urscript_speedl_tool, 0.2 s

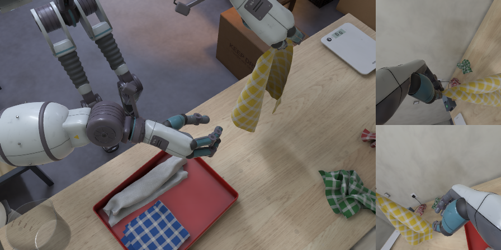R 53 712 407, 74 40 54, 59 0 -81, 24, tips 21 36 153, 30 80 155, 6 80 154. L 201 506 507, 54 75 38, -59 1 81, 0, tips 20 -51 153, 32 -64 155, 6 -58 154. Base. Camera 1790, 0 87 50, 100 0 0

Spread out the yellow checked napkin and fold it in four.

speedl(in_tool([0.000, 0.000, 0.000, 0.00, 0.00, 0.00]), a=5) # right
rq_move(202) # right
set_thumb([0.000, 0.000, 0.000]) # right
set_index([0.000, 0.000, 0.000]) # right
set_middle([0.000, 0.000, 0.000]) # right
speedl(in_tool([0.004, 0.000, -0.001, 0.00, 0.00, 0.00]), a=5) # left
rq_move(255) # left
set_thumb([0.000, 0.000, 0.000]) # left
set_index([0.000, 0.000, 0.000]) # left
set_middle([0.000, 0.000, 0.000]) # left
set_base([0.000, 0.000, 0.00])
